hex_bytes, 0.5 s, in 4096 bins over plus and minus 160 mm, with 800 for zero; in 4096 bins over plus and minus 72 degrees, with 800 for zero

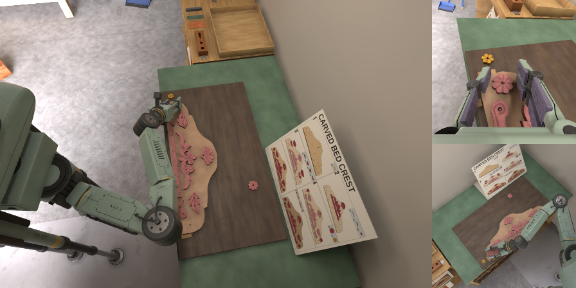R -156 945 663, 26 56 79, 96 -21 -17, 44. Base. Camera 1004, 3 90 44, 100 -3 0

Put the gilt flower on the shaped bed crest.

98F7D18298D765C7C1A1D800800800
